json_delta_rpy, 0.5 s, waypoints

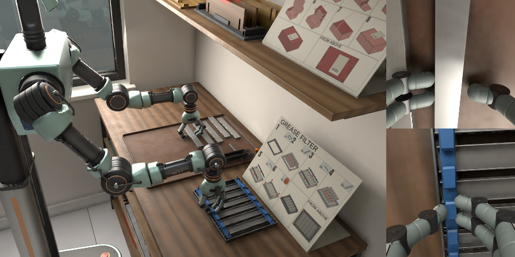R 583 -277 34, 3 0 -100, 98 19 3, 7, tips 0 -12 145, 12 13 146, -12 13 147. L 624 238 8, 8 1 -100, -98 -19 -8, 33, tips 0 26 129, 12 -24 130, -12 -25 131. Base. Camera 284 -1179 974, 20 82 -53, 97 -22 2

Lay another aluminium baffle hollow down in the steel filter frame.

{"right": {"position": {"x": 0.5, "y": -0.5, "z": 0.5}, "rotation": {"roll": 0.0, "pitch": -0.1, "yaw": 0.0}, "grip": 0.00, "thumb": {"thumb_x": 0.0, "thumb_y": 10.7, "thumb_z": -4.8}, "index": {"index_x": 0.0, "index_y": -8.8, "index_z": -3.6}, "middle": {"middle_x": 0.0, "middle_y": -7.3, "middle_z": -3.1}}, "left": {"position": {"x": -8.0, "y": -1.5, "z": -4.9}, "rotation": {"roll": -0.7, "pitch": 4.2, "yaw": 0.0}, "thumb": {"thumb_x": 0.0, "thumb_y": -0.1, "thumb_z": 0.0}, "index": {"index_x": 0.0, "index_y": 0.6, "index_z": -0.1}, "middle": {"middle_x": 0.0, "middle_y": 0.0, "middle_z": -0.1}}, "base": {"forward": 0.1, "left": 0.0, "turn_left": 0.0}}
